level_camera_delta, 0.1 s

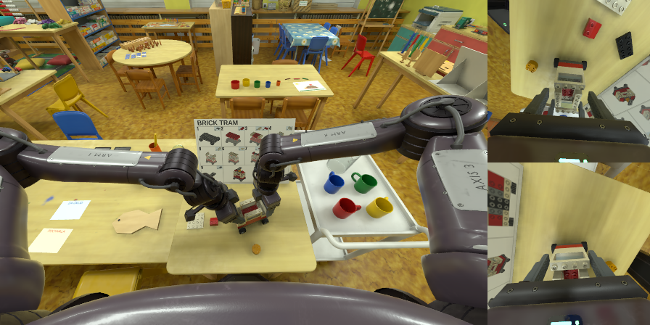R 76 581 277, 1 100 0, 38 0 -92, 76. L -24 535 235, 39 91 16, -38 0 92, 76. Base. Head -1 50. Camera 668, 0 77 64, 100 0 0

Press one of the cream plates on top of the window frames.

R501493501 L494501500499502501500 B500500500
